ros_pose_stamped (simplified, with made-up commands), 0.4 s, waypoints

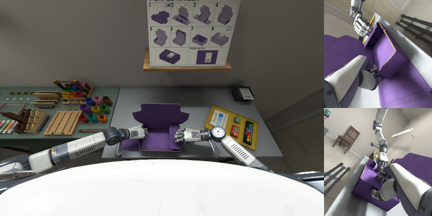R 306 -109 874, 3 52 -85, 3 85 52, 33, tips 15 23 124, 21 71 126, 4 70 125, -12 71 122, -28 74 109. L 361 133 837, 36 -8 -93, -8 99 -11, 0, tips 14 -38 123, 20 -49 125, 4 -53 124, -12 -57 120, -27 -44 107. Base. Head 0 57. Camera 118 0 1548, 54 0 -84, 0 -100 0
right_pose: {position: {x: 0.3057, y: -0.1085, z: 0.8742}, orientation: {x: 0.021, y: 0.963, z: 0.270, w: 0.010}}
right_gripper: {position: 0.0331}
right_thumb: {thumb_x: 0.0154, thumb_y: 0.0226, thumb_z: 0.1244}
right_index: {index_x: 0.0209, index_y: 0.0714, index_z: 0.1258}
right_middle: {middle_x: 0.0039, middle_y: 0.0700, middle_z: 0.1255}
right_ring: {ring_x: -0.0124, ring_y: 0.0711, ring_z: 0.1217}
right_little: {little_x: -0.0279, little_y: 0.0736, little_z: 0.1092}
left_pose: {position: {x: 0.3607, y: 0.1332, z: 0.8368}, orientation: {x: -0.051, y: 0.981, z: -0.048, w: 0.183}}
left_gripper: {position: 0.0000}
left_thumb: {thumb_x: 0.0143, thumb_y: -0.0378, thumb_z: 0.1233}
left_index: {index_x: 0.0202, index_y: -0.0489, index_z: 0.1251}
left_middle: {middle_x: 0.0042, middle_y: -0.0527, middle_z: 0.1242}
left_ring: {ring_x: -0.0120, ring_y: -0.0572, ring_z: 0.1203}
left_little: {little_x: -0.0275, little_y: -0.0441, little_z: 0.1073}
base: {forward: 0.0000, left: 0.0000, turn_left: 0.000}
head: {pan: -0.001, tilt: 1.000}

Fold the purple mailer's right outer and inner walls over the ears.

right_pose: {position: {x: 0.3045, y: -0.1086, z: 0.8732}, orientation: {x: 0.012, y: 0.963, z: 0.268, w: 0.002}}
right_gripper: {position: 0.0311}
right_thumb: {thumb_x: 0.0143, thumb_y: 0.0225, thumb_z: 0.1244}
right_index: {index_x: 0.0209, index_y: 0.0716, index_z: 0.1256}
right_middle: {middle_x: 0.0038, middle_y: 0.0678, middle_z: 0.1248}
right_ring: {ring_x: -0.0124, ring_y: 0.0714, ring_z: 0.1218}
right_little: {little_x: -0.0278, little_y: 0.0734, little_z: 0.1092}
left_pose: {position: {x: 0.3600, y: 0.1326, z: 0.8314}, orientation: {x: -0.049, y: 0.982, z: -0.045, w: 0.175}}
left_thumb: {thumb_x: 0.0191, thumb_y: -0.0620, thumb_z: 0.1127}
left_index: {index_x: 0.0188, index_y: -0.0311, index_z: 0.1164}
left_middle: {middle_x: 0.0046, middle_y: -0.0454, middle_z: 0.1209}
left_ring: {ring_x: -0.0117, ring_y: -0.0549, ring_z: 0.1199}
left_little: {little_x: -0.0271, little_y: -0.0501, little_z: 0.1090}
base: {forward: 0.0000, left: -0.0001, turn_left: 0.000}
